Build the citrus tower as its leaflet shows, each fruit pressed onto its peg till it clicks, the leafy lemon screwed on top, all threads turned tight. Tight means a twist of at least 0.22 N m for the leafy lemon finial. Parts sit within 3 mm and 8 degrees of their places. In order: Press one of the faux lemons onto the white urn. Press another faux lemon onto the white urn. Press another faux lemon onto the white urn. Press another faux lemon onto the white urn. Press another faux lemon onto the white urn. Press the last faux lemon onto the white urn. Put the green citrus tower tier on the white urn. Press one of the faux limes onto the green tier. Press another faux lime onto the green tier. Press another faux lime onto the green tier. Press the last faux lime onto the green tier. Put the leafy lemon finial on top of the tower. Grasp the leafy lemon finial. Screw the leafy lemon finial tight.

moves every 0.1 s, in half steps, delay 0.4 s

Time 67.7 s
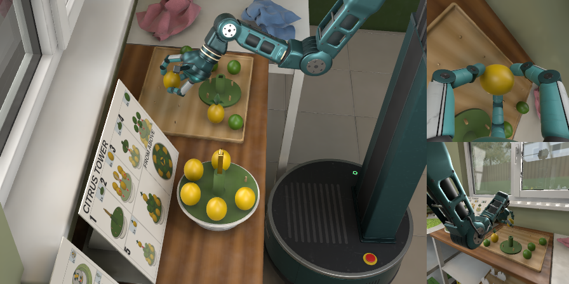C548 R481802583435572524497466594047t500468652i526515652m471517653e580778586

R560478410498476500500m518488492
R560478412498476500500m518488492
R560480412498476498500m518488492
R560480412498476498500m518488493
R560480412500476498500m518488493
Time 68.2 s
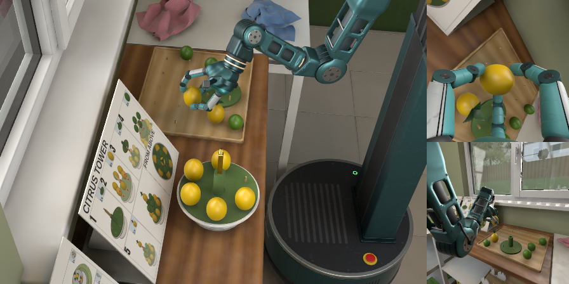C548 R497796560432573510477467592047t500468653i526515652m471517653e589780582

R562482414500476500500m518488493
R560482412498474500500m518488492
R558486410498474498500m518487492
R553490407500474498500m518487492
R547500404500474500500i486493495m518487492
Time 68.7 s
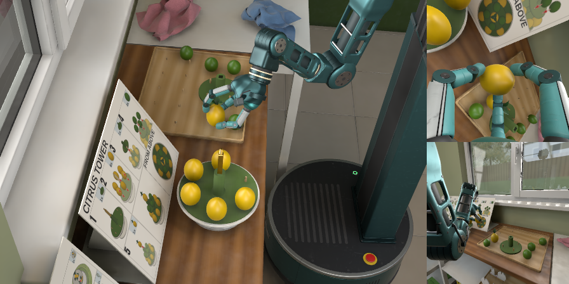C548 R513791537432573495458467585047t500468653i526515652m471517653e593781578

R539512405500474500500i486493495m518487492
R532524410502478500500i486493495m517487492
R522538435502484500500i486493495m517487493
R512542461500490502500i486493495m517487493
R504528486i486493495m517487493
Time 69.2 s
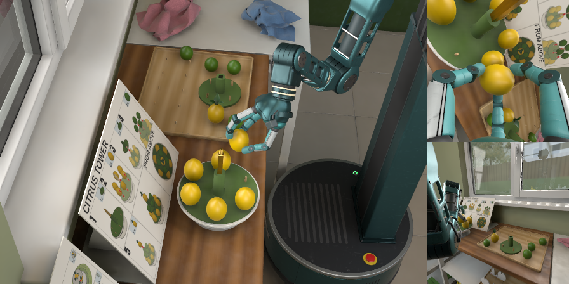C548 R527790509435573479439467572047t500468653i526515652m471517653e593780571

R500510498i486493495m517487492
Ri486493495m517487492
Ri486493495m517487492
R500502500t500518493i482491492m522484489
R502512500501500504500t500529487i470483483m534477479
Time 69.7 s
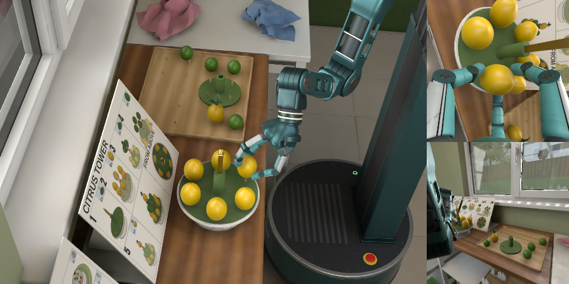C548 R530797502436573475435466568047t500468653i526515652m471517653e595780570

R502524500500500510500t500535481i462479475m541474471
R502528500500500510500t500535481i463479475m541473470
R502528500i464480476m541473470
R502528500500498502500i464480476m541473470
R500528502500500502500i464480477m541473471
R500528502500500502500i464480477m541473470
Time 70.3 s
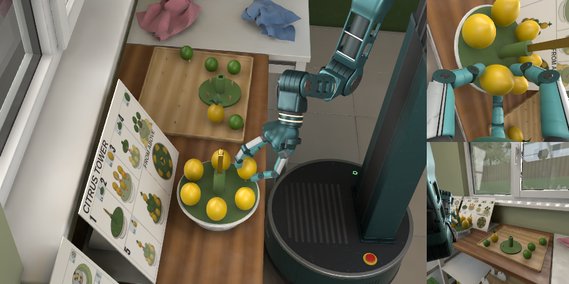C548 R529800502433570476436463568045t500469652i525514651m472516652e598781572

R500530502i463480476m541473470
R498528502503500494500i463480476m541473470
R498524502506500489500i462478474m542476472
R498514502505500493500
R500504502
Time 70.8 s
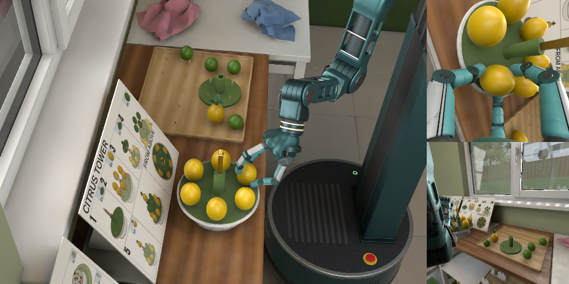C548 R530805502431568474437461568045t500470651i526515651m472516652e600782574

R500498502502500500500
R500492502500500502500
hold
R500492502
hold
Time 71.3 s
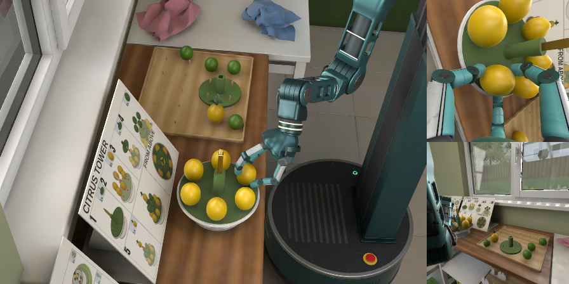C548 R530805502433570475436463567045t500470651i525515651m472516652e598782573

hold
R500496502t500519493i479488490m524486489
R500498502t500501500i499500500m501500500
R500500502t500499500i501500500m499500500
Rt500499500i501501500m499501500
Rt500499500i501501500m499501500
Rt500499500i501501500m499501500
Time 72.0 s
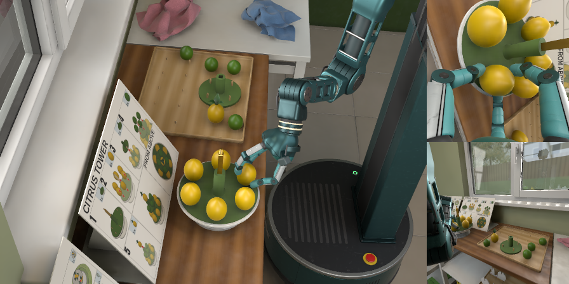C548 R530805502433570475436463567047t500468652i526515652m471517652e599781573

Rt500494500i506504500m495503500
Rt500492500m496502500
Rt500494500i505503500
Rt500499500
hold
R502496500i501501501
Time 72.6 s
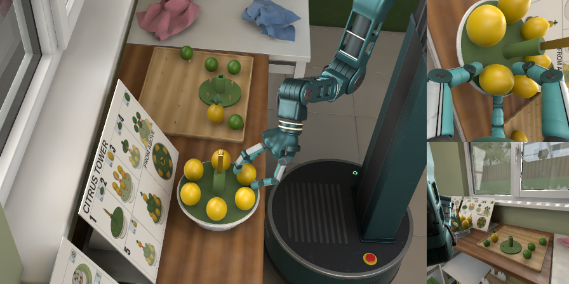C548 R529805502433570475436462567060t500461652i532518652m466520653e599782574

R502476500
R502454502498502498500t500501500i500500501m501500500
R506444515494508489500t500503500i495497499m505497499
R510446530489514480500t500501501i498499500m501499500
R510462544487520476500t500502500i496498499m504498499
R506478554488524474500t500500501i500500501m500500501
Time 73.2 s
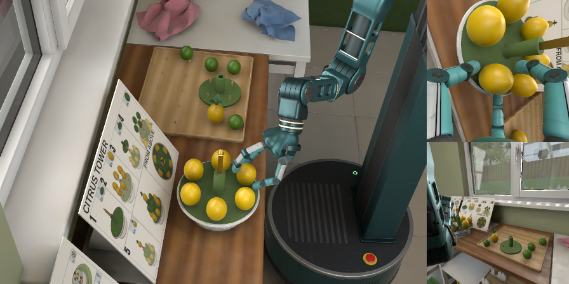C548 R530800502433570475436463568064t500460652i535520653m465520653e598781572

R498492564488526474500t500501500i501500500m499500500
R491496571487526476500t500501500i501500500m499500500
R486500577489528478500
R484502578491530480500t500502500i498499500m501499500
R482504580493532481500t500501500i499500500
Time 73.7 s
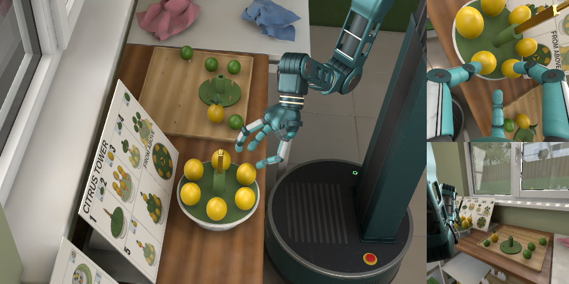C548 R532792514444580478444484581058t500462653i532518653m468518653e596781575

R479504582495532481500m500500501
R479506582495532481500t500501500m501500500
R479506582495532481500i499500500
R479506582495532481500
R479504582497532481500t500501500
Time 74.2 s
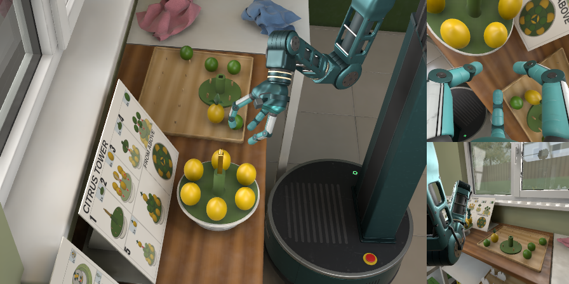C548 R528792535455588484466500594056t500464653i531518652m469518652e596782580

R479506582499532482500t500504499i495497499m505497499
R480506580499532482500t500502500i499499500m502499500
R481506582499534482500t500504499i496498499m504498499
R481506582499534482500t500500501i500500501m500500501
R483508582499532482500t500499500
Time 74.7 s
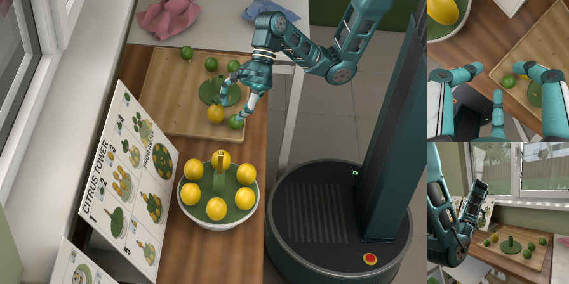C548 R523794554466593490492508599054t500465653i531518652m469518652e593781584

R483508582499532482500t500500501
R483508582501532482500
R481508582501532482500t500501499i498499499m502499499
R481510584501532480500t500501500i499499500m501499500
R484514580501532480500t500501500m502499500
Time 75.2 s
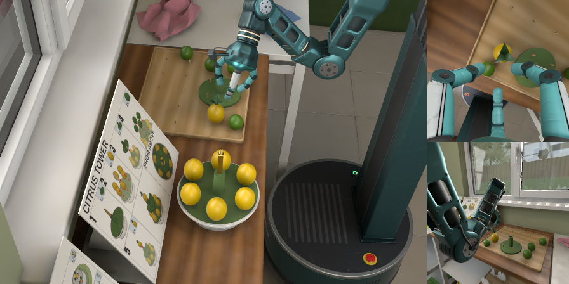C548 R519796576480598496522509597049t500467653i528516653m472516653e586780589

R488522565502526486500
R491526545503518490500
R496518524
hold
R500502500
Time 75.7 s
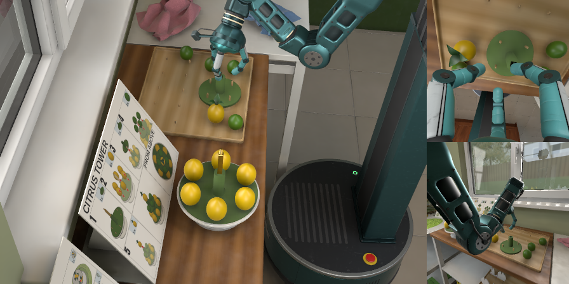C548 R515799597497600499550503587046t500469653i527516653m473516653e579777596

R500500498500500500500
R500502500
R498516500
R498532500
R500542498
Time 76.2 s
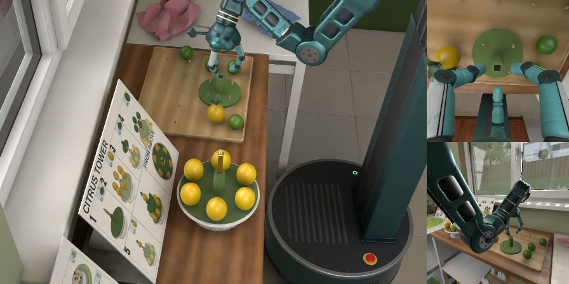C548 R514802602500600500555500584045t500469653i527516653m474515653e578776597

R500544498
R500542500
R500534500
R500520500
hold
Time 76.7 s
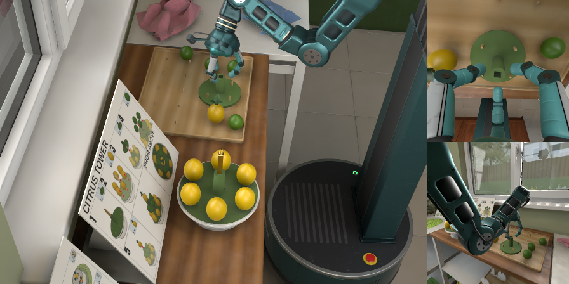C548 R514810601500600500555500584045t500469653i527516653m474515653e581777596

hold
R502500500t500504500i497498500m503498500
Rt500509500i492495500m508496500
Rt500513500i489493500m511494500
Rt500513500i489493500m511494500
Rt500504499i494497498m505497498
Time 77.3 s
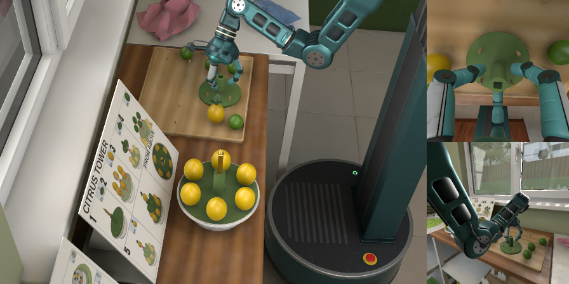C548 R514815601500600500555500584045t500469653i527516653m474515653e583778595

Rt500513492i482490489m517490489
Rt500524484i469482476m531482476
Rt500531479i463479468m537479468
hold
hold
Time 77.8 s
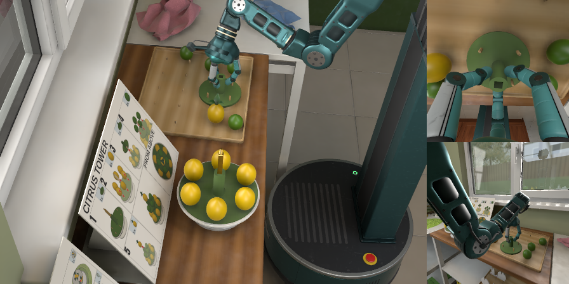C548 R514815601500600500555500584023t500481653i517510653m483510652e583778595

R500496500
R500488500e500488500
R498476500e500476500
R500464500e500464500
R500452500e498458500
R500442500e496454501
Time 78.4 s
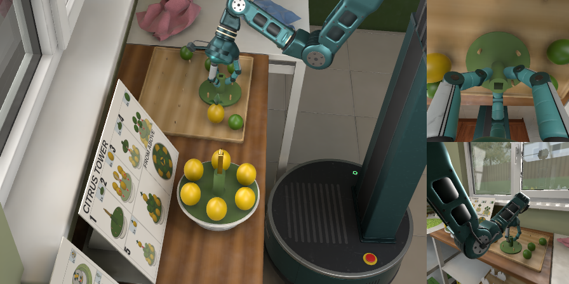C548 R514814601500600500555500584020t500482651i516509651m484509651e583777595

R500448500e498456502
R500456500e500458500
R500458500e500458500
R500456500e500458500
R500458500e502458500
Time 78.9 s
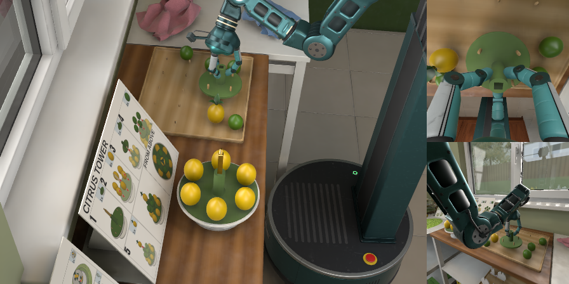C548 R514803602500600500555500584020t500482651i516509651m484509651e582767596

R500460500e502458500
R500458500e500458500
R500456500e500458500
R500458500e500458500
R500460498e502458498
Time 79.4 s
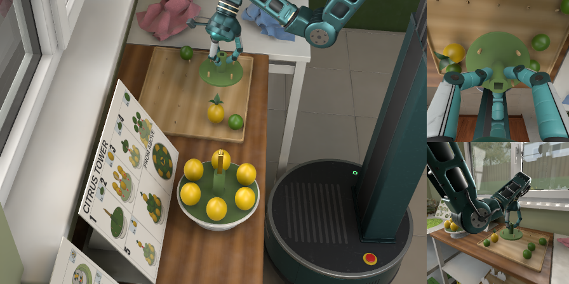C548 R514792602500600500555500584020t500482651i516509651m484509651e582756596

R502458498e502458500
R500456500e500458500
R500458500e500458500
R500464500e502458500
R500474500e504462499
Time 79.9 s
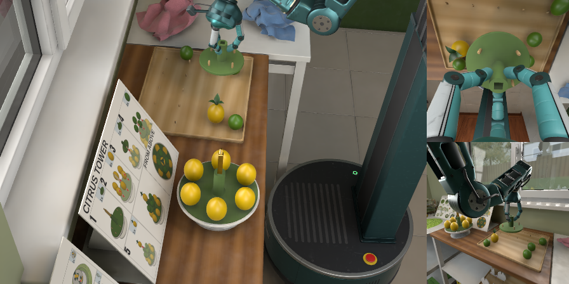C548 R514781601500600500555500584020t500482651i516509651m484509651e582745595

R500486500e504478499
hold
hold
hold
hold
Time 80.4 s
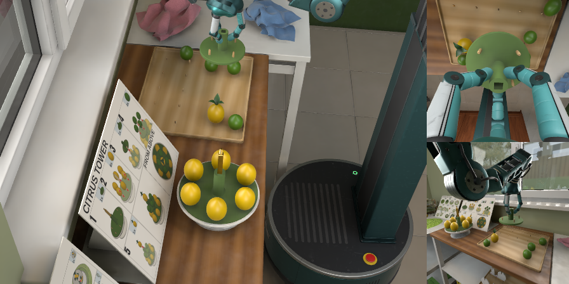C548 R514772601500600500555500584020t500482651i516509651m484509651e583735595

R497492477
R493488452500500498500
R489484424503500496500
R488480407503500494500
R487478397
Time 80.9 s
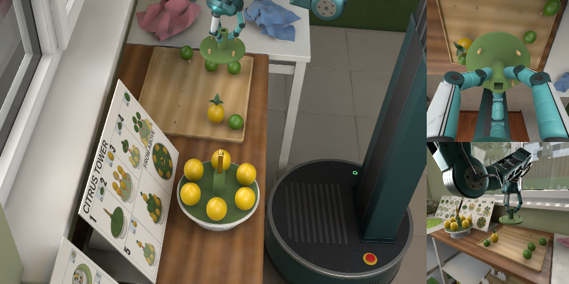C548 R514771598500600500555500584020t500482651i516509651m484509651e583735595

R490478395501500496500
R492476396
R494474396500498498500
R496474396498498500500
R498474394
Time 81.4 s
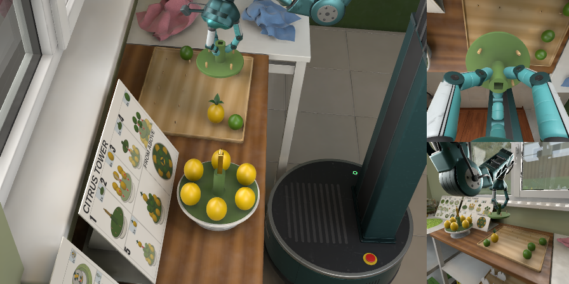C548 R511767574504600502554496584020t500482651i516509651m484509651e579735587

R500472395498498502500t500529481i463479468m536479469
R501472397498498502500
R501470397495498503500
R503470397495498503500
R503472397495498503500
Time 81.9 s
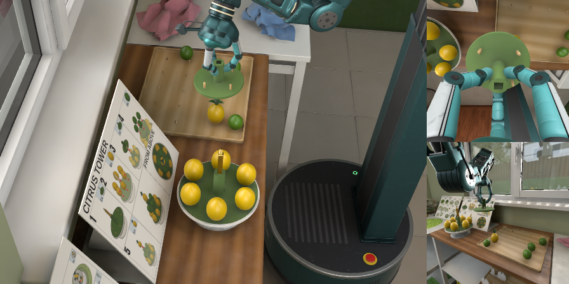C548 R510761549505600502553496585020t500482651i516509651m484509651e574732577

R504476395495498505500
R502482393
R502490395
R501496397500498502500
R503504403502498502500
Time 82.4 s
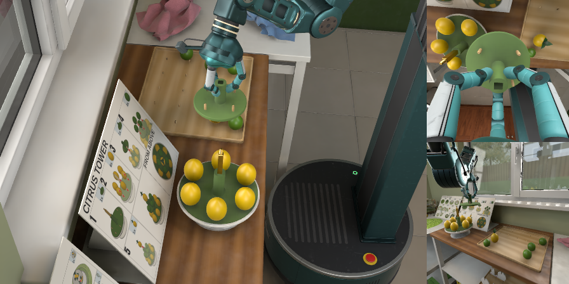C548 R511753519501600499552500586020t500482651i516509651m484509651e570728565

R503512424
R504516448
R502512476500500502500
hold
hold
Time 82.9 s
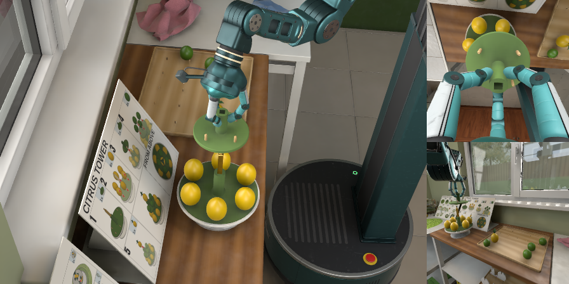C548 R512754497501600500551500586020t500482651i516509651m484509651e568721551

hold
R500510500500502500500
R500522498500504500500
R500528500
R500526500
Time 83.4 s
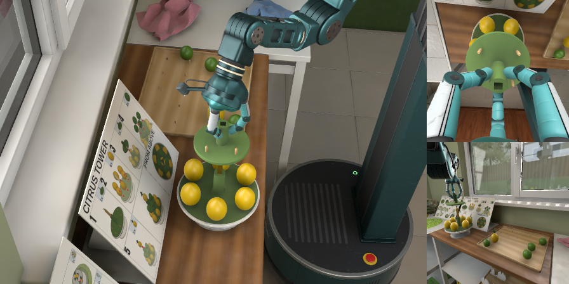C548 R512755494500600500551500586020t500482651i516509651m484509651e568720549

R500522502
R500522500
R500522500
R500520500
R500514500
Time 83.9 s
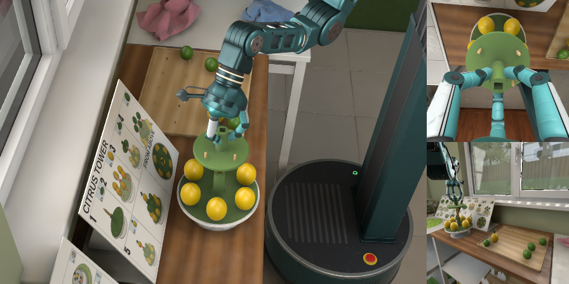C548 R512762493500600500552500585020t500482651i516509651m484509651e569721550

hold
hold
hold
R500516500
R500536500
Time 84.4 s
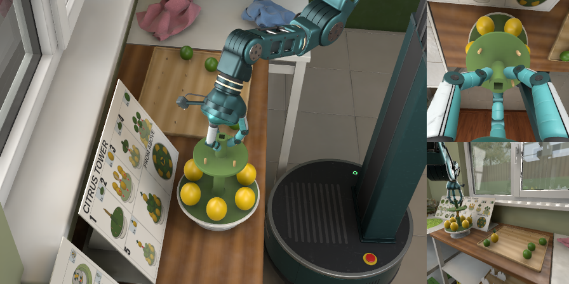C548 R512766493500600500552500585020t500482651i516509651m484509651e570722551

R500550502
R500548500
R500540500
R500530500
R500522500
R500518500t500523487i470483478m529483479
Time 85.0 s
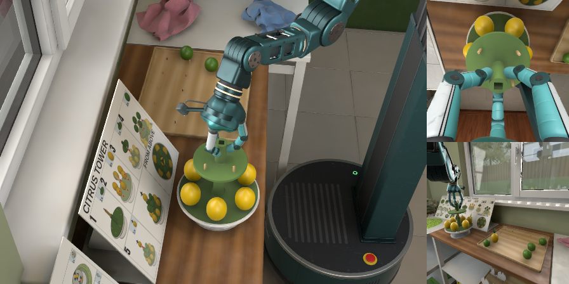C548 R512775494500600500552500585020t500482651i516509651m484509651e571723552

R500512500t500508496i489494494m511493494
Rt500499500i500500501m500500501
Rt500499500i501500500m499500500
Rt500499500i501501500m499501500
Rt500498499i501501499m499501499
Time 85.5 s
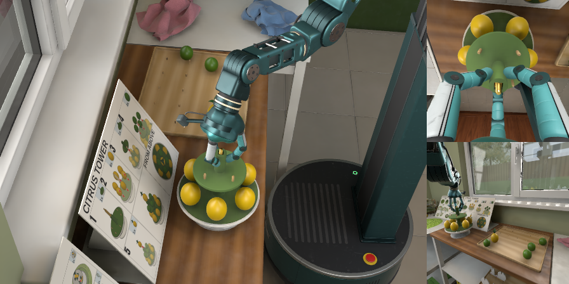C548 R512781493500600500552500585021t500482651i517510652m484509651e571723552

Rt500494500i505503500m495503500
Rt500490501i509505500m491505500
Rt500492501i507504500
Rm496503501
R500496500i501501500
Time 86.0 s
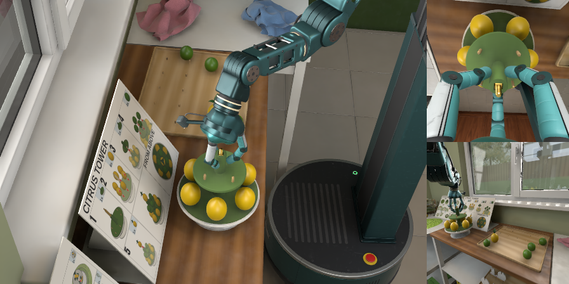C548 R512781493500600500552500585027t500479651i519511652m481511652e571723552

R500476500
R500454502
R499438506
R500434516502498500500t500498501i501501501m499500500
R503450549506496501500
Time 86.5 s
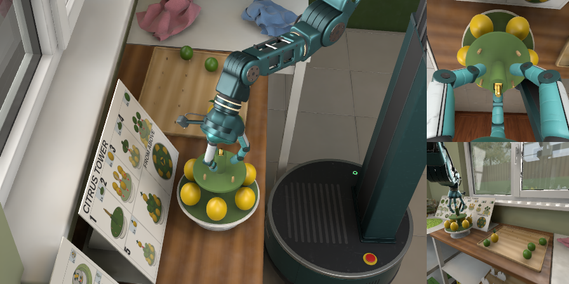C548 R512779493500600500552500585044t500470652i526515652m473515653e571723552

R505474586508494501500t500498500
R508498606510492501500
R510508611512490502500i501501500m499501500
R511516611512490502500
R511516611512490502500t500499501
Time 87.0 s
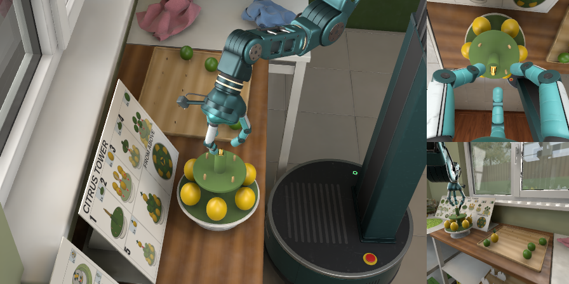C548 R512767500499600502551499586047t500468653i527516653m473516653e572726556

R512516609512492504500t500499501
R512516609512492504500t500499500i501501500m499501500
R511518611512494504500
R511516611514494504500t500499500
R512516609514494504500t500499500
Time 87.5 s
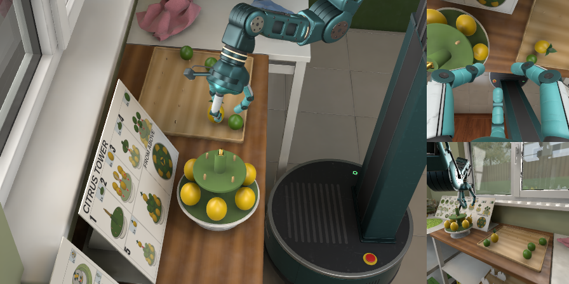C548 R514769532495599511543492590049t500467653i529517653m472516653e580733570

R512516609512494502500t500499500m499501500
R514518607512494502500i501500500
R514518607512494504500t500499500
R514518609514494504500
R514516609513496506500t500499500i501501500m499501500
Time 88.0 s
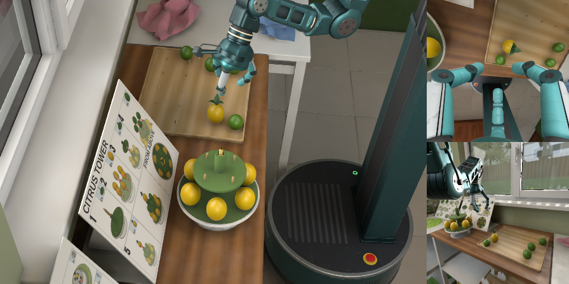C548 R517773558490598520539485591052t500466653i530517653m471517653e589738580

R516516608513496506500
R516516608512496504500t500499500
R514516607512496504500
R514516609514496504500t500499500i501501500m499501500
R514516607513496506500
